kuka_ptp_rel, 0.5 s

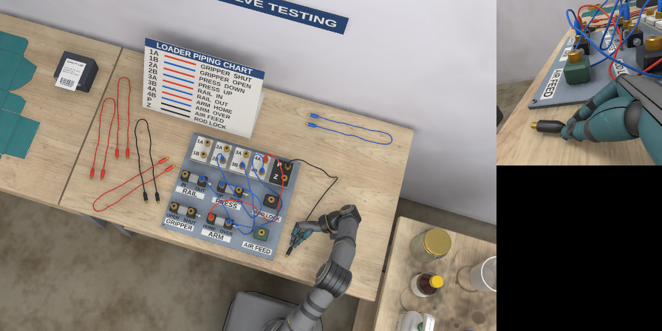R joints 23 49 13 87 33 94 -76, 382 45 7, -80 24 -55, 29 96 0, 0, tips 14 35 106, 13 48 107, 5 37 54. Torso joints 495. Base. Camera 33 139 1957, 28 7 -96, 29 -96 2

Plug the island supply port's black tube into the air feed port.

PTP_REL {A1 -0.97, A2 -14.76, A3 3.96, A4 -2.04, A5 -1.04, A6 8.56, A7 2.83}
SET_thumb({thumb_x -0.1, thumb_y -1.8, thumb_z 0.8})
SET_index({index_x 0.1, index_y 1.9, index_z 1.0})
SET_middle({middle_x 0.0, middle_y 1.3, middle_z -0.1})
